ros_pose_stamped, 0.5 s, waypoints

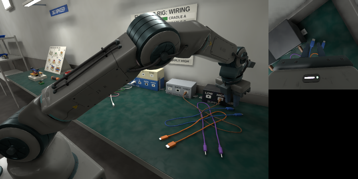R 692 -374 50, 34 -11 -93, -46 -89 -6, 26. Base. Camera 22 -413 382, 68 61 -40, 64 -77 -9
pose: {position: {x: 0.6919, y: -0.3739, z: 0.0497}, orientation: {x: 0.954, y: -0.237, z: 0.182, w: 0.011}}
gripper: {position: 0.0257}
base: {forward: 0.0000, left: 0.0000, turn_left: 0.000}

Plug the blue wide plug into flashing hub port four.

pose: {position: {x: 0.6978, y: -0.3717, z: 0.0457}, orientation: {x: 0.897, y: -0.417, z: 0.150, w: 0.002}}
